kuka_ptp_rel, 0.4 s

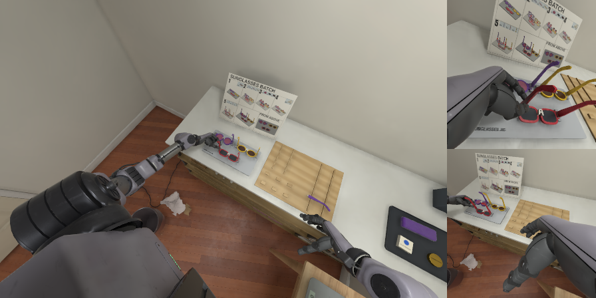R joints 9 31 117 -120 100 -159, 365 -174 1144, -43 37 -82, 90 28 -34, 96, tips 15 -12 123, 26 105 124, 5 106 125, -16 106 122, -40 102 103. L joints -6 29 82 74 -35 21, 465 356 894, 26 -78 -57, -87 -45 22, 0, tips 15 -36 125, 21 -58 125, 5 -45 63, -12 -43 55, -28 -40 51. Torso joints 716. Base. Head 46 65. Camera 202 43 1727, 29 30 -91, 71 -70 0

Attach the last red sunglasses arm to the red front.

R: PTP_REL {A1 -0.05, A2 0.09, A3 0.03, A4 0.07, A5 -0.04, A6 0.03}
L: PTP_REL {A1 0.29, A2 -0.51, A3 -1.35, A4 0.99, A5 0.22, A6 -1.83}
L: GRIP(0.0)
L: SET_thumb({thumb_x 1.4, thumb_y -11.0, thumb_z -5.5})
L: SET_index({index_x -0.5, index_y 10.6, index_z -6.7})
